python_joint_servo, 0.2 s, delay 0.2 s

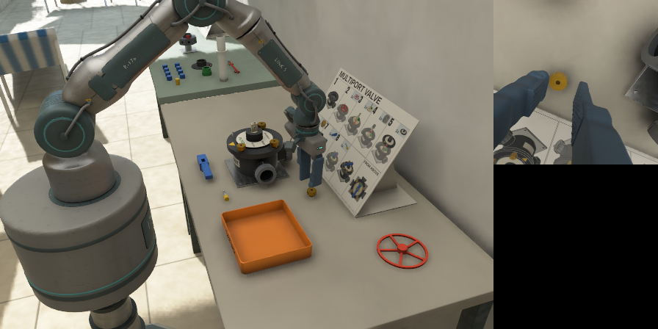R joints -6 48 94 1 38 -13, 622 62 55, 0 1 -100, -31 95 1, 35. Torso joints 259. Base. Camera 311 -936 749, 12 84 -53, 98 -17 -5
arm.servo_j([-0.100, 0.841, 1.637, 0.017, 0.657, -0.227])
arm.gripper.move(0.035)
torso.move(0.259)
base.move(0.000, 0.000, 0.000)

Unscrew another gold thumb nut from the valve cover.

arm.servo_j([-0.165, 0.673, 1.743, 0.098, 0.679, 0.497])
